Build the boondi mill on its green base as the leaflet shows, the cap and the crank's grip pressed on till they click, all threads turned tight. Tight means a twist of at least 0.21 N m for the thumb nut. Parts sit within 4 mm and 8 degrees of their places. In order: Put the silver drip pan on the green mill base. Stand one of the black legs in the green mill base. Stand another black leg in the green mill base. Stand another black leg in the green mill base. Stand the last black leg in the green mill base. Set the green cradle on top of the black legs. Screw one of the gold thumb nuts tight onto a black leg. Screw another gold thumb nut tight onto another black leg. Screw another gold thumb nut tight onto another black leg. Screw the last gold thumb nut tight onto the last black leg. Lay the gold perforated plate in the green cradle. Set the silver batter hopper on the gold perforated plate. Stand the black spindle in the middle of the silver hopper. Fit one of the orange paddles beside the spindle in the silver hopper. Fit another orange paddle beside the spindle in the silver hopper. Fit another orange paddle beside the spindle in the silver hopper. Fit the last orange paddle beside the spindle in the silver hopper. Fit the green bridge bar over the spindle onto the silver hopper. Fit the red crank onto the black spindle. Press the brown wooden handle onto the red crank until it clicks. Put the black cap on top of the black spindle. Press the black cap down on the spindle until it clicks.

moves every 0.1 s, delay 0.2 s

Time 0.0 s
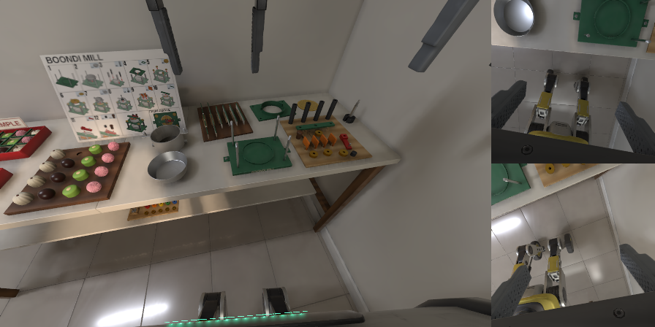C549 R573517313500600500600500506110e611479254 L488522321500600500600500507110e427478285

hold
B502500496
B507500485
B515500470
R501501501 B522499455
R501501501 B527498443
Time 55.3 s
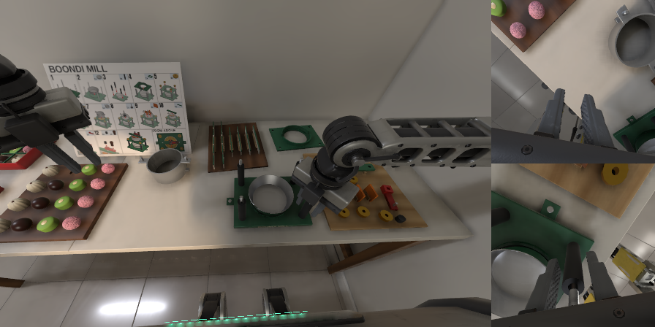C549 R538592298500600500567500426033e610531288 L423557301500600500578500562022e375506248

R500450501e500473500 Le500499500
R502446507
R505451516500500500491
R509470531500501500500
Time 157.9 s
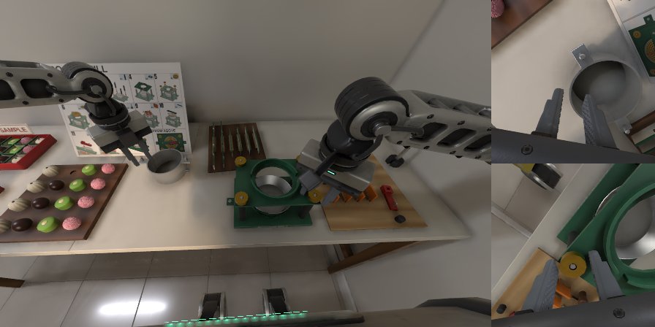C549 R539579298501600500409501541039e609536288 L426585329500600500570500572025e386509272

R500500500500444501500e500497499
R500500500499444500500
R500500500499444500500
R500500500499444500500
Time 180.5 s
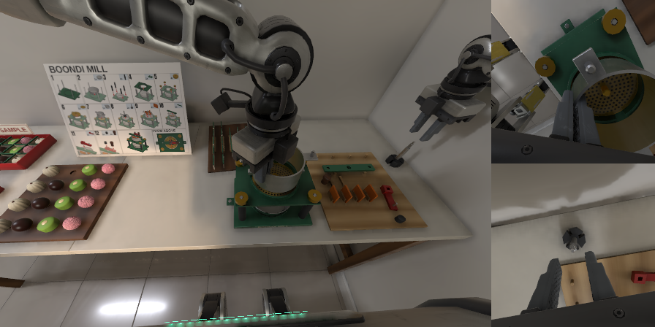C549 R630576349514599501508500400030e619522276 L508566301500600500568500573003e439490295

L500506500
L500507500
L500508499
L500508500
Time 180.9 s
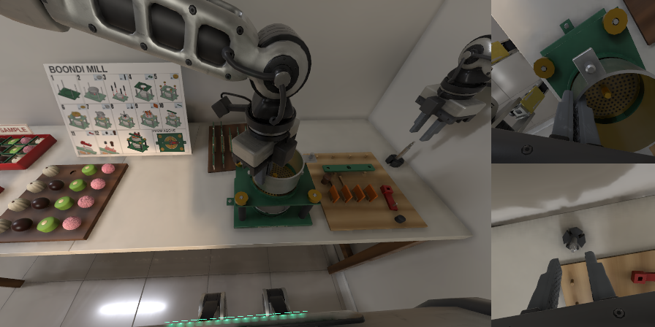C549 R630576349514599501508500400030e619522276 L508568301500600500568500573003e440491296

L500507500
L500506500e502499500
L500504500
hold
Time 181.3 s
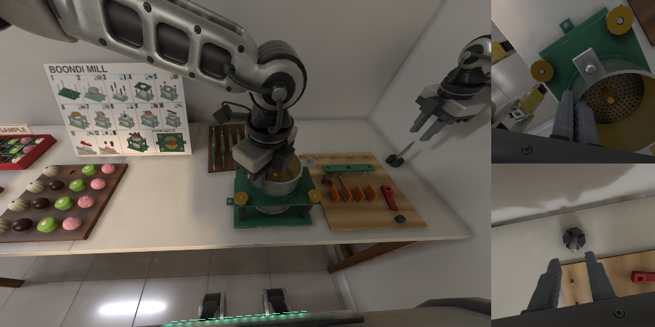C549 R630576349514599501508500400030e619522276 L508572301500600500568500573003e441492296

L500500500
hold
L500500500500500500517
hold
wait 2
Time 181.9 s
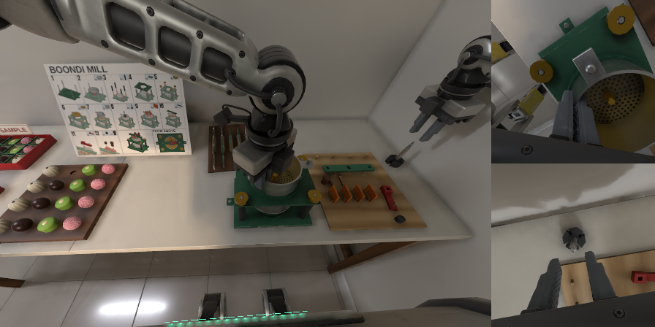C549 R630576349514599501508500400030e619522276 L508572301500600500568500573020e441492296

R500501500 L500499500
R500506500 L500491500
R500512500 L499480500
R502520500 L496464500
R503525500 L489452500
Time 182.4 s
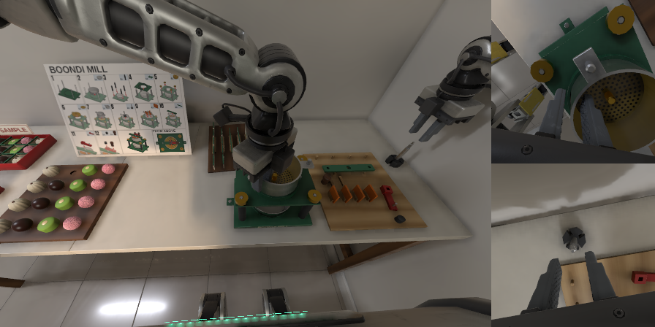C549 R630578349514599501508500400030e619523276 L508569301500600500568500573020e440490295

R503528500 L472456501500501500500
R503526500 L455469501500502500500e454490482
R503520500 L442487501500503500500e444499480
R502514500 L436501501500503500500e440509479
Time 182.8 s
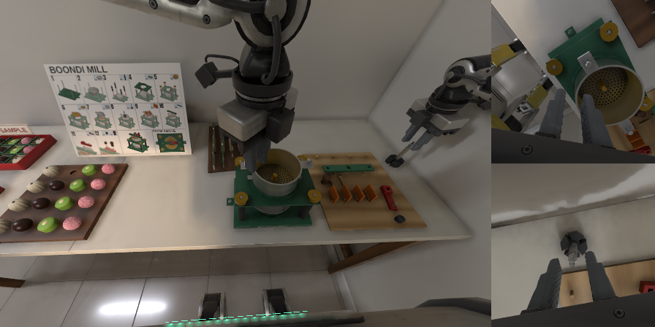C549 R631589349514599501508500400030e619527277 L500552301500600500569500572020e426484289

R501508500 L434508501500503501500e440515476
R500504501500500500470 L434509501500503501500e443519472
L434509501500503501500e446523467
R500499500 L433510500499504501500e450526462
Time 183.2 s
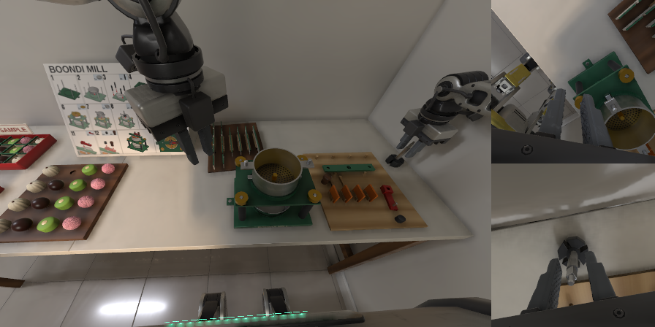C549 R632594349514599501508500400030e618528277 L473551301500600501572499569020e401490278

R500492499 L433510500499504501500e455528458
R498482499 L435509501500503501500
R488468496500501500500 L440508501500503501500
R477459492500503500500e505484490 L447507501
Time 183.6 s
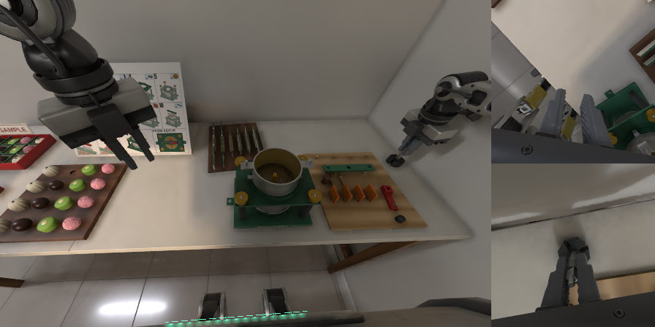C549 R632592349514599501508500400010e619527277 L444555301501600500576499565020e381502260

R462462487500504500500 L462506501500502501500
R450470483500505500500 L476504501
R445476482500505500500 L489501501
R443478481499506501500
